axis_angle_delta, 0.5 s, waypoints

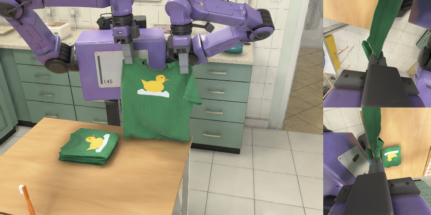R 209 32 1139, 3 8 -100, 95 -30 0, 3. L 267 217 1120, 2 8 -100, -97 24 0, 7. Base. Camera 1202 82 1504, -87 5 -49, 7 100 -2

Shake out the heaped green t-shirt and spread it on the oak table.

right position: 5.5 -1.3 -5.3; rotation: 0.37 0.93 0.01 2.9; gripper: 0.0
left position: 5.3 -1.2 -5.2; rotation: 0.30 0.95 0.01 2.6; gripper: 0.0
base: 0.0 0.0 0.0
